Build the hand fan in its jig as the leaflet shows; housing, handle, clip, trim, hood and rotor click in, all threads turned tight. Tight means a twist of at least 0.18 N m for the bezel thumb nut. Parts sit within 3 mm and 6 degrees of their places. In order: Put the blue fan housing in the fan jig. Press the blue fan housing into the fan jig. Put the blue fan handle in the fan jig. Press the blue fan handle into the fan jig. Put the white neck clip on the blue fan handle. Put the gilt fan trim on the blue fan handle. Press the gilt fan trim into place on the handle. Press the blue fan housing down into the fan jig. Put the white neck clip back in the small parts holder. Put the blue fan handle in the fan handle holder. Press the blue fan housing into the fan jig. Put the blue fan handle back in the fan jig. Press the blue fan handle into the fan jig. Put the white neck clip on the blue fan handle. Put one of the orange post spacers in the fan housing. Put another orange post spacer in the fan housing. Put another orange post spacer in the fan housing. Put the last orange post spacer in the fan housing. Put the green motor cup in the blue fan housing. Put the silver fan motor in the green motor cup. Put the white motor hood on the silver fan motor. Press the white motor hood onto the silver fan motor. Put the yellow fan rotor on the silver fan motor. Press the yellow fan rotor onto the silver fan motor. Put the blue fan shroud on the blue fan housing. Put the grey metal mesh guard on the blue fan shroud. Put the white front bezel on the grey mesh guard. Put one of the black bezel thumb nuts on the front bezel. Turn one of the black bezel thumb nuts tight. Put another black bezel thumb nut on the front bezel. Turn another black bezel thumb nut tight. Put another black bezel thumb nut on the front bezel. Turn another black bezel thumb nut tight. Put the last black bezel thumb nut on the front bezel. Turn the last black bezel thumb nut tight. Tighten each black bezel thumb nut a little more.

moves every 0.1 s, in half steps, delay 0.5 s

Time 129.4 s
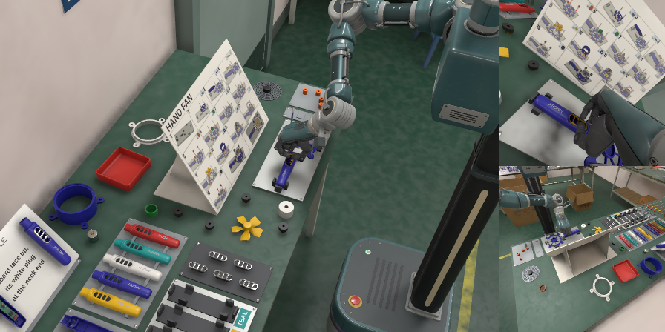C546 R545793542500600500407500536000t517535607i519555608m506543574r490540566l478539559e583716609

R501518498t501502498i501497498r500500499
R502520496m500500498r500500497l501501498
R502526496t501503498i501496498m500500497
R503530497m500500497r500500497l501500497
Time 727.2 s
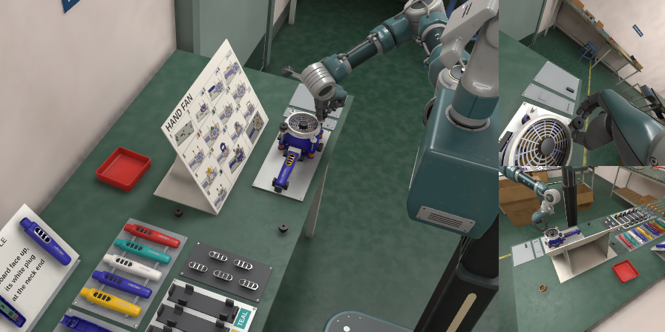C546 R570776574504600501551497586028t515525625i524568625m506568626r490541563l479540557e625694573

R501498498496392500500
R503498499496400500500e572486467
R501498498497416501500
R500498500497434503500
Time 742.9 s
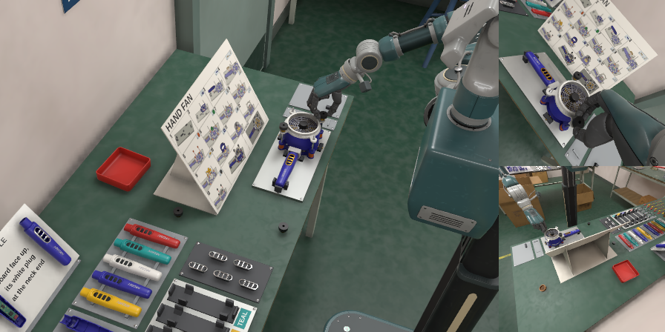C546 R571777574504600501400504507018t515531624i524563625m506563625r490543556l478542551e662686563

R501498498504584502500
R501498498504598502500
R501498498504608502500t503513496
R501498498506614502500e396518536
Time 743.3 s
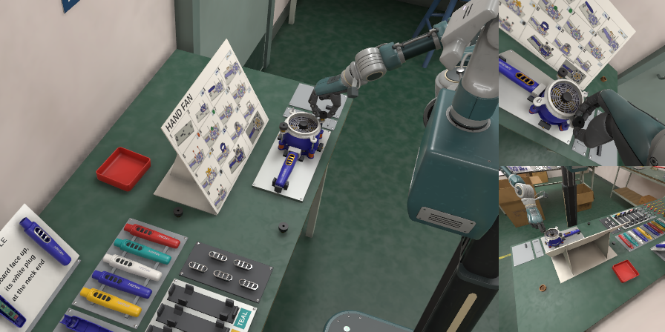C546 R571777574504600501410504543018t515531624i524563625m506564625r490543556l478542551e663687563

R501498498506616500500
R501498498504612500500e389508523
R501498498503604499500
R501498498503590499500
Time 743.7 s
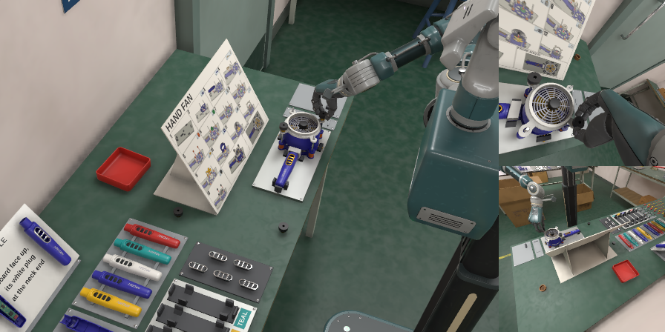C546 R571777574504600501451501587018t515531624i524563625m506564625r490543556l478542551e656690566

R502498496503568499500
R502498496502544501500e471500501
R502498496500522500500
hold
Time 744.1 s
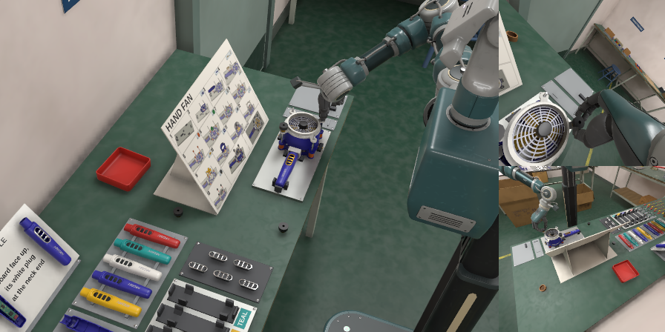C546 R571777574503600501528498596018t515530624i524563625m506563625r490543556l478542551e634694573

hold
Rt502512496i499494498m500496498
Rt501505499i499497500m500498500
Rt500499500i500501500m500501500
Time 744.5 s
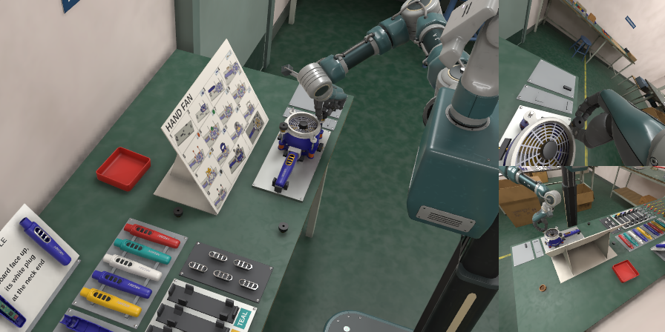C546 R571777574503600502566496575018t515531624i524563625m506563625r490543556l478542551e623695573

Rt500499500m500501500
R501498498t500498500i500502500m500502500
Rt500498500i500502500m500502500
Rt500497500i500503500m500503500
Rm500502500r500499501l500500501
Rr500498504l501498504
Rr500499503l500499503
R501498498500498500500r500498506l501498505
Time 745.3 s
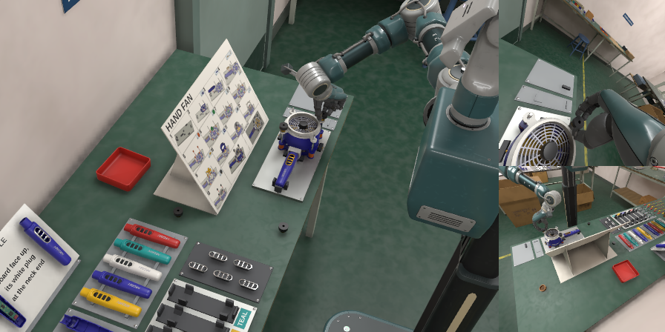C546 R571777574504600501566496575023t515528624i524566626m506565625r490543556l478542551e622695574

R501496498500486500500r500499504l500500503
R502494496500470500500m500501500r500500504l500500503
R503496497498446499500r500500502l500500502
R503498497496422498500r500500502
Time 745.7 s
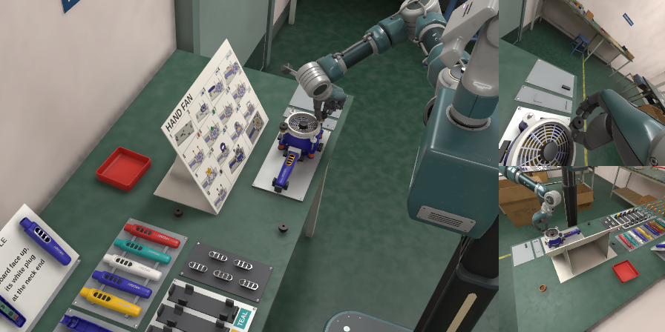C546 R571777574504600501566496575027t515526624i524568626m507568625r490542558l478540553e622695574

R503498499496402498500r500500502l501500501
R503498497496392500500r500500502l501500501
R502498496496386500500
R501498498496386498500
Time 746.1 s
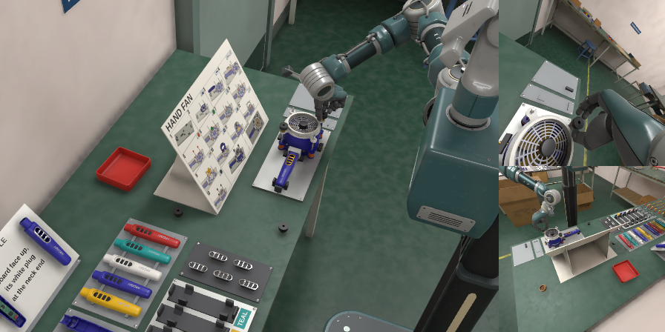C546 R570777574504600501555497584028t515526624i524568626m507568625r490541563l478540557e624694573

R501498498496390498500l500499501e601486460
R501500498496398500500
R501500498496410500500
R500498500497428501500
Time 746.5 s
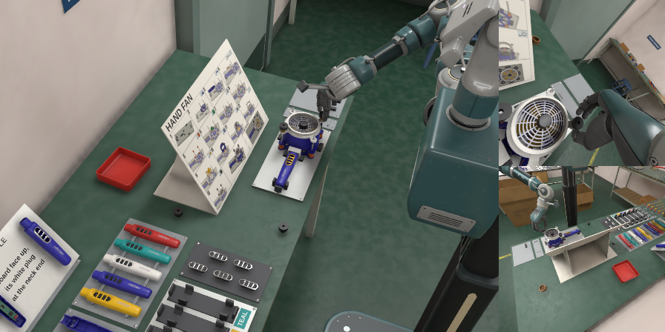C546 R571777574504600501488500599028t515526624i524568626m507569625r490541566l479540559e640693572

R499496502497440503500
R500498500497446501500
R500498500498446499500
R500500500498446499500
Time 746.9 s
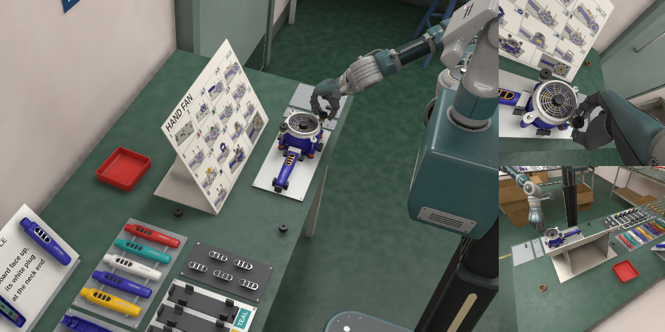C546 R571777574505600501423503563028t515526624i524568626m507569625r490541566l479539560e660690565

R500500500497446501500
R499498497497448501500
R498498495498446499500
R500498496498436499500
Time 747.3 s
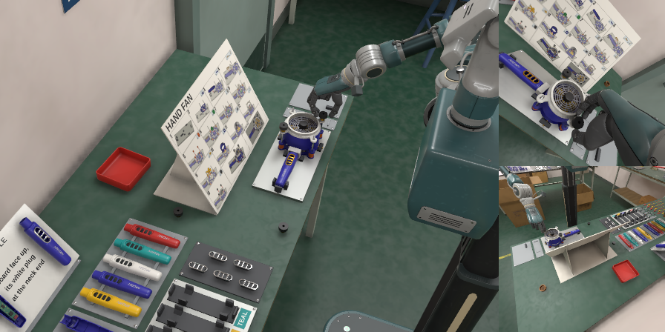C546 R571776574504600501403504525028t515526624i524568626m507569625r490541566l478539560e664687563

R500498496496424498500
R498498495496414500500
R497498497496402500500
R499498497496390498500
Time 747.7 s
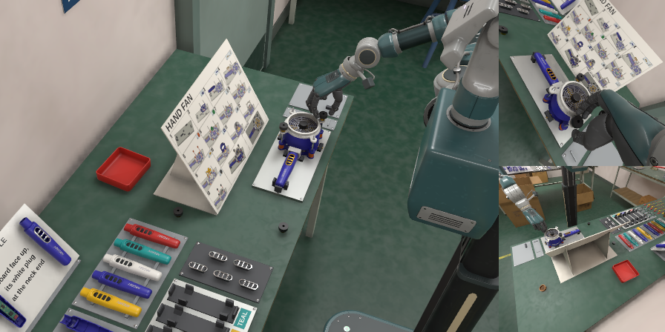C546 R571776575504600501401504488028t515526624i524568626m507569625r490541566l478539560e662686564

R499498497496384498500e403522529
R500500496496384498500
R500498496496386498500
R504500495497386497500
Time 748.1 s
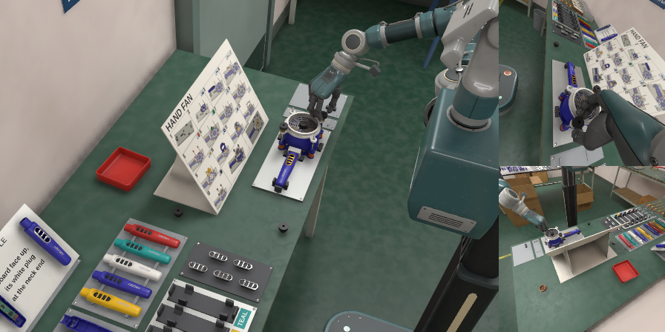C546 R571777574504600501422504438028t515526624i524568626m507569625r490541566l478539560e655689567

R503500497499384497500e415508506
R501500498499386497500
R501498498499394497500
R503500499499406497500
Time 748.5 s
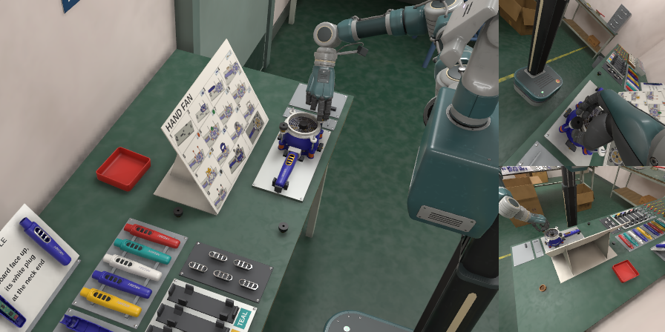C546 R570776574503600501492501400028t515526624i524568626m507569625r490541566l478539560e637693572

R503502499499428497500
R501504498499452497500
R502504496500476500500
hold
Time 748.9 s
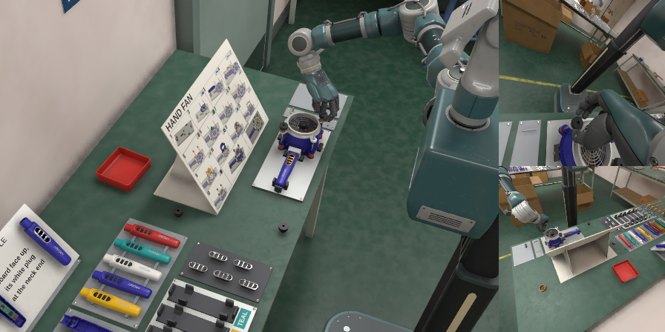C546 R570776574503600501566498425028t515526624i524568626m507569625r490541566l478539560e621695573

hold
hold
Rt500503500i499495500m500497500
Rt500505500i499494500m500495500
